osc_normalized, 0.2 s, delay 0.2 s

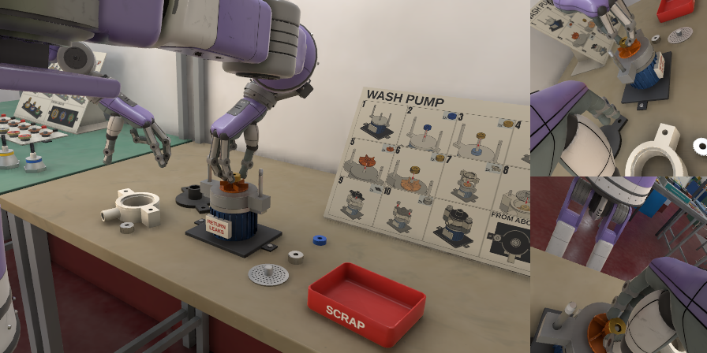R 470 -2 129, 0 0 -100, -94 34 0, 16, tips 15 32 124, 24 61 125, 7 64 125, -10 43 56. L 419 222 122, 0 1 -100, -58 82 0, 96, tips 15 10 123, 23 -104 125, 6 -104 125, -10 -40 66. Base. Camera -167 -525 416, 77 55 -33, 59 -81 3

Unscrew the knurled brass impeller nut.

[-0.002, 0.002, 0.001, -0.004, -0.003, -0.170, 0.62, 0.007, -0.035, 0.007, 0.004, 0.026, 0.004, 0.000, 0.026, 0.004, 0.000, 0.000, 0.000, 0.000, 0.000, 0.000, 0.000, 0.000, 0.000, -1.00, 0.000, 0.000, 0.000, 0.000, 0.000, 0.000, 0.000, 0.000, 0.000, 0.000, 0.000, 0.000, 0.000, 0.000, 0.000]
